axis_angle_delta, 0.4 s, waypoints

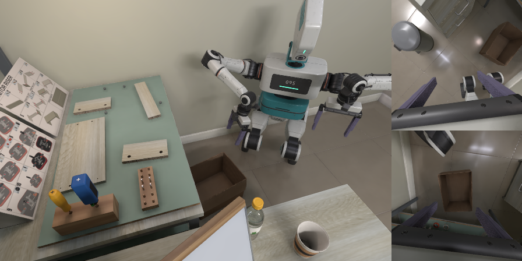R 415 -231 630, 8 -20 -98, 79 61 -6, 120. L 382 220 784, 0 0 -100, 0 -100 0, 128. Base. Camera 1319 -58 1534, -66 -30 -69, -38 92 -4

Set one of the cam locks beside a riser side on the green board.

right position: -0.3 -5.5 -11.1; rotation: -0.12 -0.33 -0.94 27.6
left position: 0.0 0.0 -0.1; rotation: 0.48 0.85 0.20 0.1
base: 0.0 0.0 0.0
